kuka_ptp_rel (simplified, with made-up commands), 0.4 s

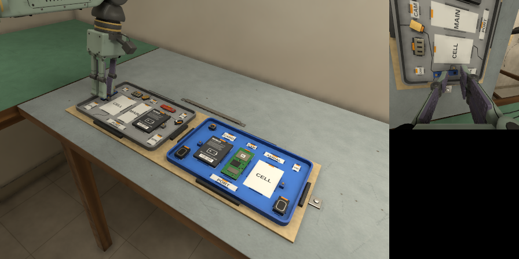R joints -54 104 95 78 72 104 80, 739 166 32, -26 7 -96, -94 22 27, 26. Torso joints 588. Camera 219 -205 381, 77 16 -62, 26 -96 7

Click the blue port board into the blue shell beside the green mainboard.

PTP_REL {A1 0.05, A2 0.79, A3 -0.64, A4 -0.47, A5 -0.58, A6 0.91, A7 0.22}
